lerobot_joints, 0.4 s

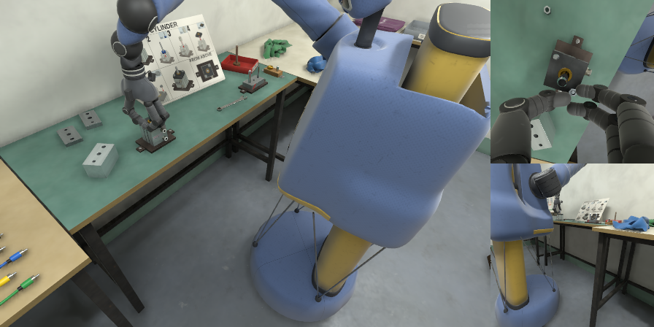R joints 126 -6 -106 99 -64 32 8, 594 279 891, 1 0 -100, -99 -15 -1, 0, tips 0 -14 158, 15 15 161, -15 2 155. Torso joints 444. Base. Camera -19 752 1420, 33 -64 -69, -87 -49 4
{"j1.pos": 126.5, "j2.pos": -5.8, "j3.pos": -105.9, "j4.pos": 98.5, "j5.pos": -64.4, "j6.pos": 32.2, "j7.pos": 8.2, "grip.pos": 0, "thumb_x.pos": 0.0, "thumb_y.pos": -13.5, "thumb_z.pos": 158.4, "index_x.pos": 15.2, "index_y.pos": 14.8, "index_z.pos": 160.7, "middle_x.pos": -15.2, "middle_y.pos": 2.3, "middle_z.pos": 155.2, "t1.pos": 443.8, "forward.pos": 0.0, "left.pos": 0.0, "turn_left.pos": 0.0}

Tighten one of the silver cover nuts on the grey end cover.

{"j1.pos": 122.4, "j2.pos": -5.1, "j3.pos": -101.7, "j4.pos": 97.2, "j5.pos": -70.9, "j6.pos": 29.7, "j7.pos": 46.0, "grip.pos": 0, "thumb_x.pos": 0.0, "thumb_y.pos": -7.6, "thumb_z.pos": 155.2, "index_x.pos": 15.2, "index_y.pos": 8.0, "index_z.pos": 157.5, "middle_x.pos": -15.2, "middle_y.pos": 0.8, "middle_z.pos": 155.3, "t1.pos": 442.8, "forward.pos": -0.1, "left.pos": 0.0, "turn_left.pos": 0.0}
